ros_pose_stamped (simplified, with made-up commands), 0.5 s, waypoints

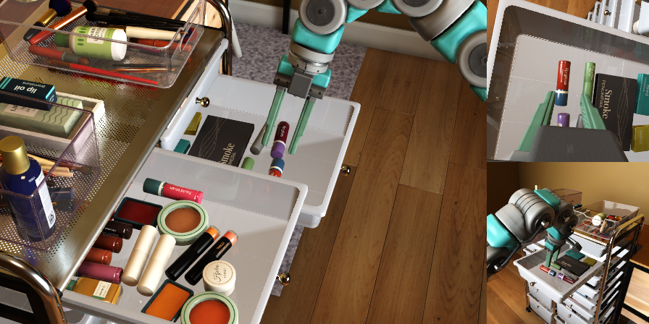R 646 17 797, 16 35 -92, 98 8 20, 34. Camera 451 806 1545, 22 -68 -70, -95 -32 1
pose: {position: {x: 0.6464, y: 0.0174, z: 0.7971}, orientation: {x: -0.654, y: -0.731, z: -0.188, w: 0.056}}
gripper: {position: 0.0343}

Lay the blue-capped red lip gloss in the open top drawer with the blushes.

pose: {position: {x: 0.6471, y: 0.0379, z: 0.7410}, orientation: {x: -0.666, y: -0.726, z: -0.136, w: 0.109}}
